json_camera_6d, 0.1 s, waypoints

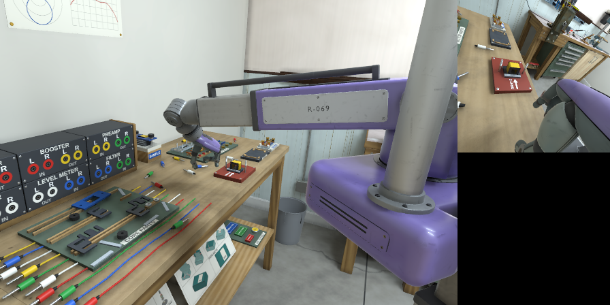R -76 42 1021, -11 88 47, 92 -8 37, 37, tips 15 9 122, 15 86 123, 6 36 87, -9 31 79, -18 32 70. Base. Camera 466, 5 -95 -32
{"arm": {"position": [-0.076, 0.042, 1.021], "rotation": [-0.366, -0.473, 0.802, 0.924, -0.079, 0.375], "gripper": 0.037, "thumb": [0.015, 0.009, 0.122], "index": [0.015, 0.086, 0.123], "middle": [0.006, 0.036, 0.087], "ring": [-0.009, 0.031, 0.079], "little": [-0.018, 0.032, 0.070]}, "base": [0.000, 0.000, 0.000]}

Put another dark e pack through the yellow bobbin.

{"arm": {"position": [-0.094, 0.050, 0.994], "rotation": [-0.514, -0.426, 0.745, 0.849, -0.129, 0.512], "gripper": 0.037, "thumb": [0.015, 0.009, 0.122], "index": [0.015, 0.085, 0.123], "middle": [0.006, 0.036, 0.087], "ring": [-0.009, 0.031, 0.077], "little": [-0.018, 0.032, 0.071]}, "base": [0.000, 0.000, -0.001]}
